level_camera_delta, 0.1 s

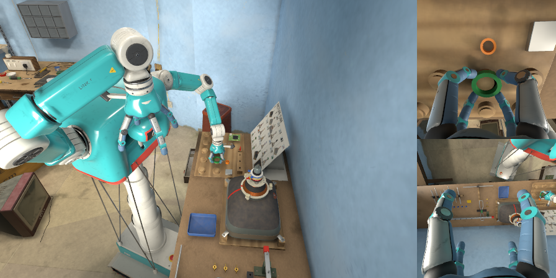R -150 388 492, 0 100 0, 80 -1 60, 126, tips 0 -73 123, 72 0 123, 0 72 123, -72 0 123. L 39 1053 1098, -1 100 0, 62 1 -79, 49, tips 0 31 123, 31 0 123, 0 -31 123, -31 0 123. Base. Camera 1806, -1 63 77, 100 1 0

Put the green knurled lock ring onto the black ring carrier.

R500500500 L500500500500500500481t500480492i471500487m500528487r528500488
